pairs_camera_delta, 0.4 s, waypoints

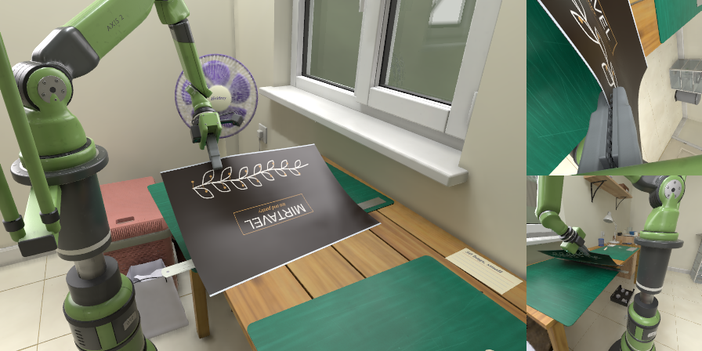R -112 -9 873, 26 92 -29, 24 -35 -90, 1. Camera 516, 0 -90 -44

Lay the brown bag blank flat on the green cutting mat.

position x=-17 y=-44 z=+130 rotation rx=-0.4 ry=-0.4 rz=-0.7 grip=-1
